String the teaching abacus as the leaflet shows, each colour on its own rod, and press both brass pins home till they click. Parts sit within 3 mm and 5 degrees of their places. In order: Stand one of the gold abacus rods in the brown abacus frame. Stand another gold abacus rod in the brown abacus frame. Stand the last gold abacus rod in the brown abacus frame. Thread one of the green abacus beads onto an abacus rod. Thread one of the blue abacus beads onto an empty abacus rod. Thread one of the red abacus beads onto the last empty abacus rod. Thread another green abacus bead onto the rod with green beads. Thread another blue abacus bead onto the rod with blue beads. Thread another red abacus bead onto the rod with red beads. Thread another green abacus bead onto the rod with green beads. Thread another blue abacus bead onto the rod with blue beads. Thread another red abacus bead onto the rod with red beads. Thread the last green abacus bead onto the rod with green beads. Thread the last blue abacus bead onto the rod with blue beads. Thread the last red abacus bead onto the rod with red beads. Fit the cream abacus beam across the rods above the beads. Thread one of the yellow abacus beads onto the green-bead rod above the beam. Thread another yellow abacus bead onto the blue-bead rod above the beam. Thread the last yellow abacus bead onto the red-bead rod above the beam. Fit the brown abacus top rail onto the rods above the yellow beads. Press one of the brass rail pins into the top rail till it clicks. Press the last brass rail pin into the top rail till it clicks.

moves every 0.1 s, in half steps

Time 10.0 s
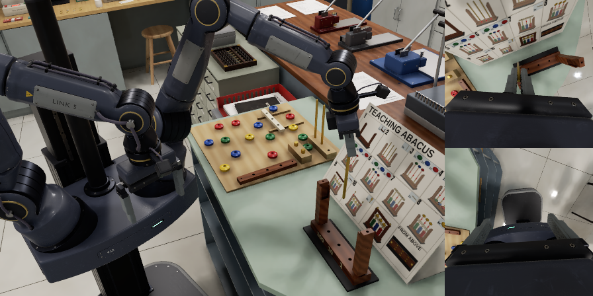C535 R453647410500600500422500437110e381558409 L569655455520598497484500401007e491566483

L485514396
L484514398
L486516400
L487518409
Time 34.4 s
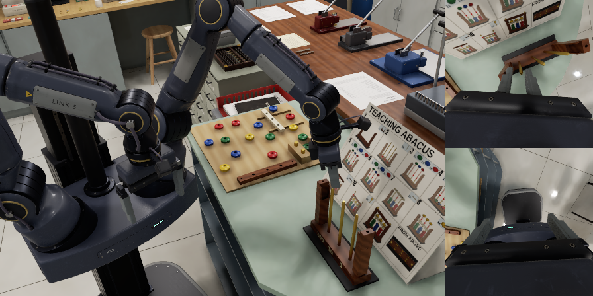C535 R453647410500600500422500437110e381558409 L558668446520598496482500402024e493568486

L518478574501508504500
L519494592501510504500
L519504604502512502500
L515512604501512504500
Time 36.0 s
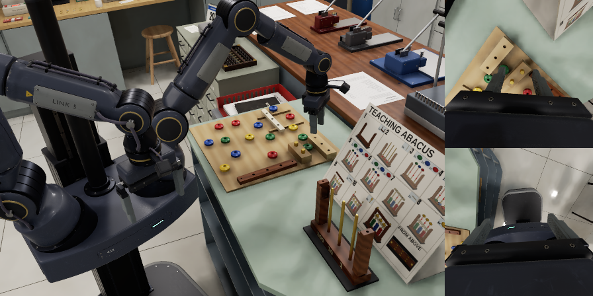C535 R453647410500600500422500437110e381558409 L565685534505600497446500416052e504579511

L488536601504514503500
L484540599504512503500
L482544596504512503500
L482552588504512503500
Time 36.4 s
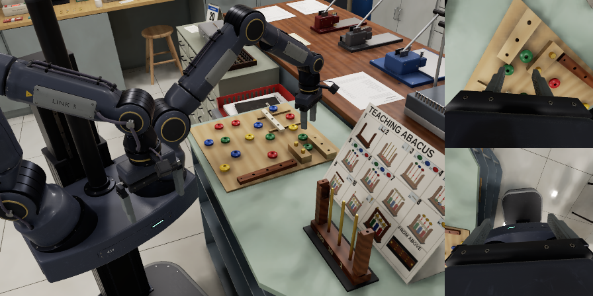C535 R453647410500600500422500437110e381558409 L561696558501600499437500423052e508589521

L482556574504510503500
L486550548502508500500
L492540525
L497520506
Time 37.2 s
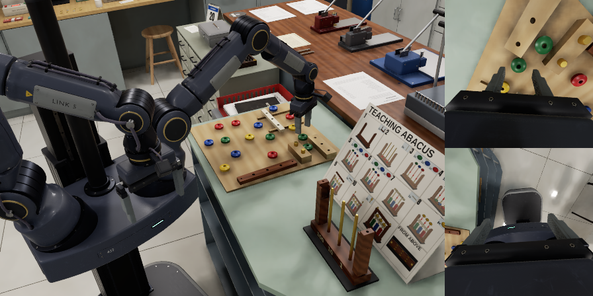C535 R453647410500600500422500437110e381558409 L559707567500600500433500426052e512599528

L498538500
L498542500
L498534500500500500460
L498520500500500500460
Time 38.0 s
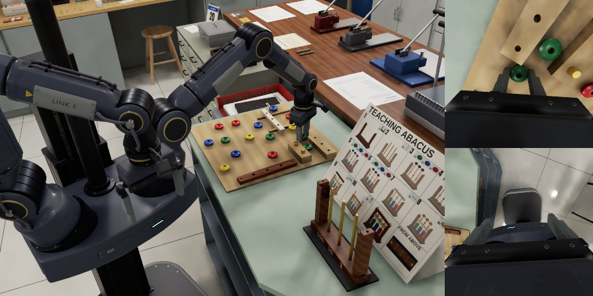C535 R453647410500600500422500437110e381558409 L559716567500600500433500426035e514605530

hold
hold
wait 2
L498478500
L498456500
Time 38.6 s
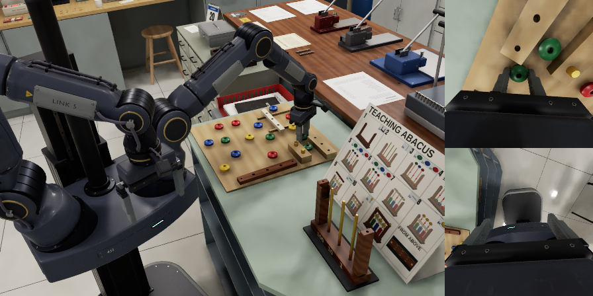C535 R453647410500600500422500437110e381558409 L559715567500600500433500426035e514604529

L498444498
L497446491
L497458469500504502500
L497468443500506502500
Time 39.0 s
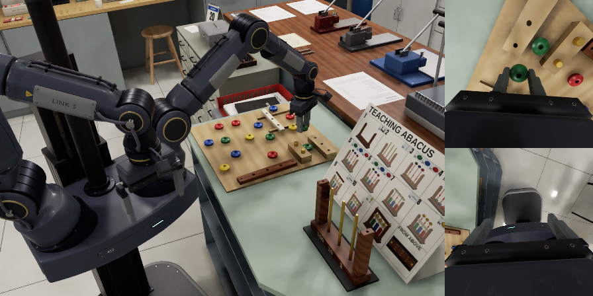C535 R453647410500600500422500437110e381558409 L559704564500600500432500427035e511596526

L497468418500508500500
L494466402500510500500
L493466393498512500500
L493466392498514500500
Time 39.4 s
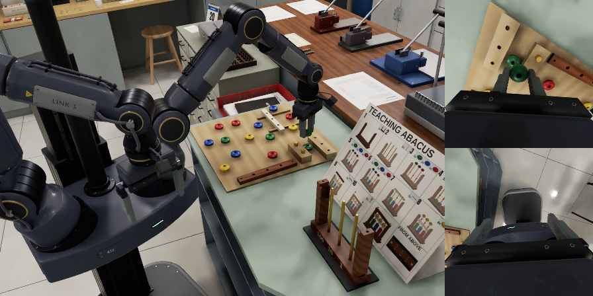C535 R453647410500600500422500437110e381558409 L558697544500600500427500432035e507586517

L495466392500514500500
L495464396500514500500
L495462394498514500500
L493464395498512500500
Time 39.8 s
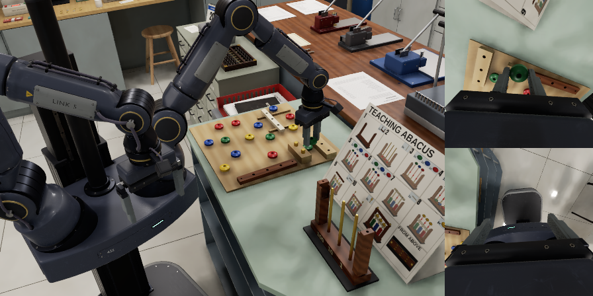C535 R453647410500600500422500437110e381558409 L558690520501600500420501440035e502577508

L493464395500514502500
L495460396500514502500
L495460394500514500500
L493460395500514500500
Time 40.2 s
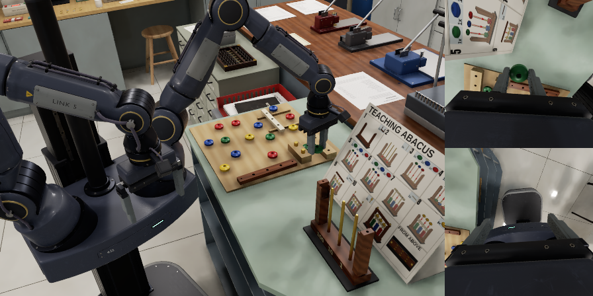C535 R453647410500600500422500437110e381558409 L557682497500600500414500448035e498572501

L492460397500514500500
L495458396498514500500
L495458396498514500500
L495460396500514500500
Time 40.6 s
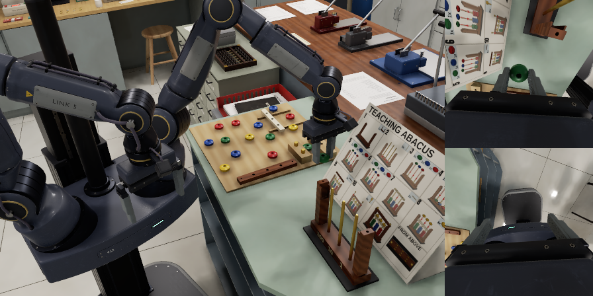C535 R453647410500600500422500437110e381558409 L557674477500600500410500457035e496570497

L493460393500514500500
L493464393500512500500
L495478406500510500500
L495490418498508500500
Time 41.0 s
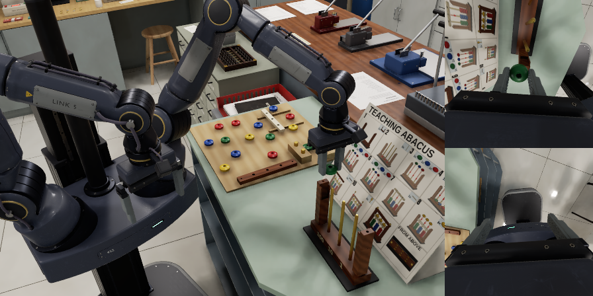C535 R453647410500600500422500437110e381558409 L556666452500600501406500466035e498571490

L495508444498506500500
L496520475
L497516493
L498506500
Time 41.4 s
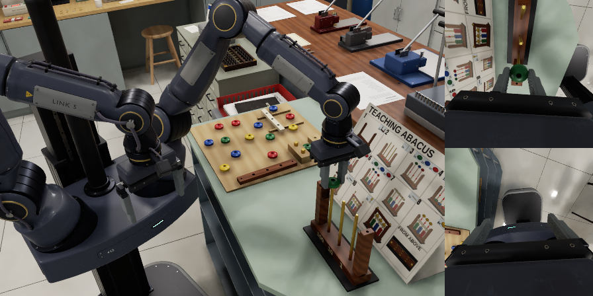C535 R453647410500600500422500437110e381558409 L555669444500600500405500469035e501573486

hold
hold
L498510502
L498524502
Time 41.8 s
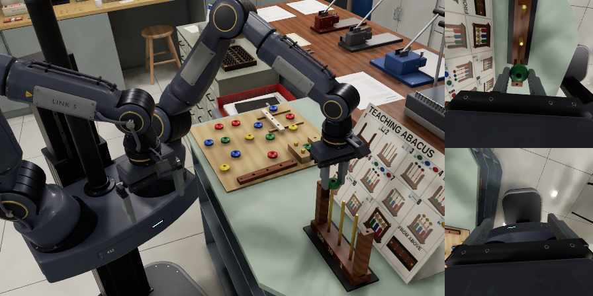C535 R453647410500600500422500437110e381558409 L555670444500600500405500469035e501573486

L498536502
L498546502
L498564502
L498576500e534532487
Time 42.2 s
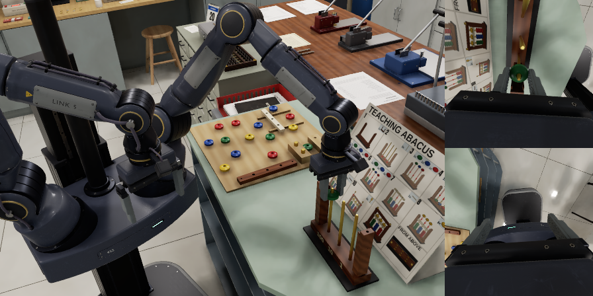C535 R453647410500600500422500437110e381558409 L556681444500600500405500469035e505577483

L498566500
L496546501500500500517
L496522501
hold
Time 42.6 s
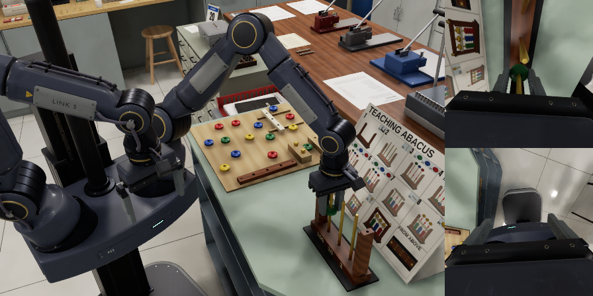C535 R453647410500600500422500437110e381558409 L555692444500600500405500469035e510582481

L498498500
hold
hold
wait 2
L498476502
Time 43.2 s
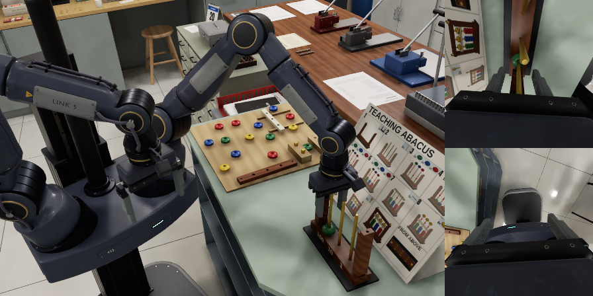C535 R453647410500600500422500437110e381558409 L555693444500600500405500469052e510582481

L498452502
L498426502500496500500
L497408506500492500500
L493402517500490500500
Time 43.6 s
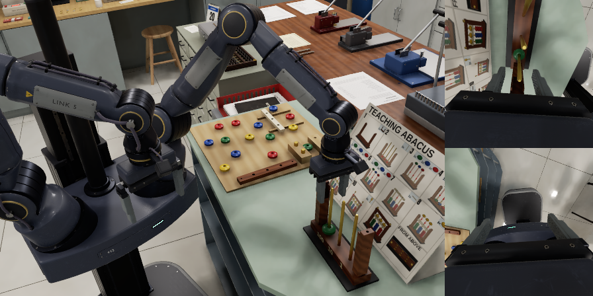C535 R453647410500600500422500437110e381558409 L555678445500600500406500466052e504576485

L489406533500488500500
L481432554500486500500
L476458573500486500500
L469490588500484500500
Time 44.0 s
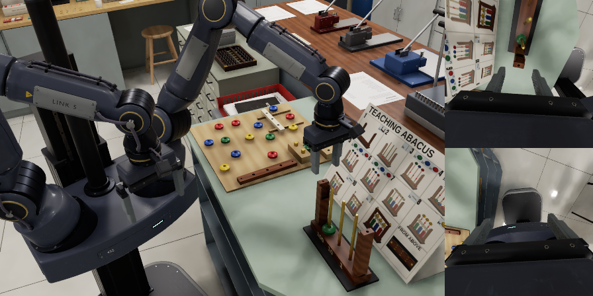C535 R453647410500600500422500437110e381558409 L552663456500600500410500457052e493568494

L464514594500484500500
L461528591500484500500
L459534591502484500500
L457540588502482500500
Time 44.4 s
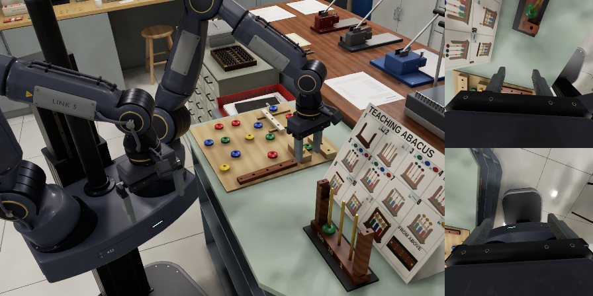C535 R453647410500600500422500437110e381558409 L544669476500600500416500446052e485565501

L458542586500482500500
L453542588500482500500
L453540588500482500500
L452540583500482500500
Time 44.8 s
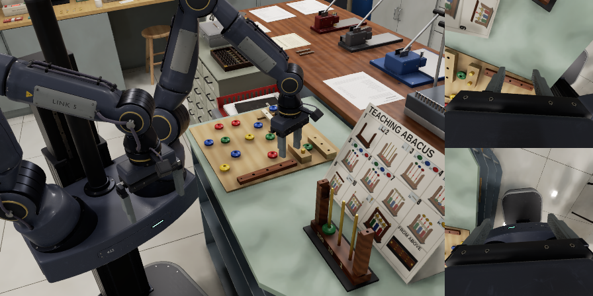C535 R453647410500600500422500437110e381558409 L535678495500600500424500435052e481563504

L450540583502482500500
L448538583502482500500
L448536581500482500500
L444534580500484498500
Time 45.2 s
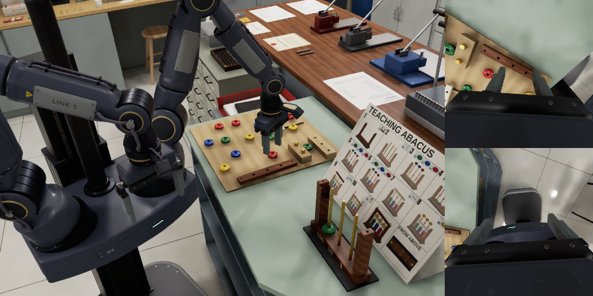C535 R453647410500600500422500437110e381558409 L524687513500600500434500425052e481564505

L442532580502484498500
L438532583502482500500
L438530581500484500500
L434528580500486500500
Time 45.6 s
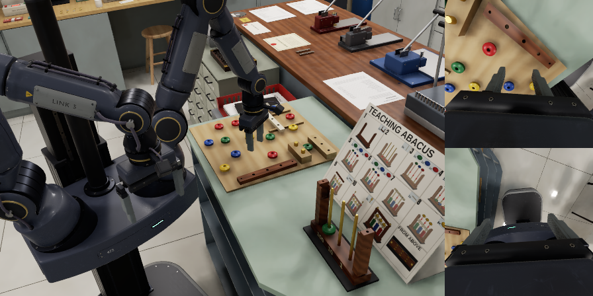C535 R453647410500600500422500437110e381558409 L511695531500600500444500417052e484566508

L433528578502486500500
L436530571502486500500
L441534561500488500500
L459534538500492500500
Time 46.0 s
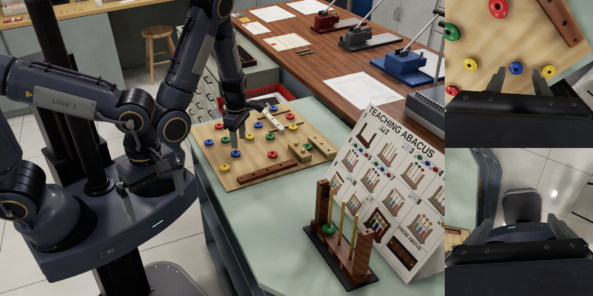C535 R453647410500600500422500437110e381558409 L497702546500600500453500412052e489571517

L481532517
L493520505
hold
hold
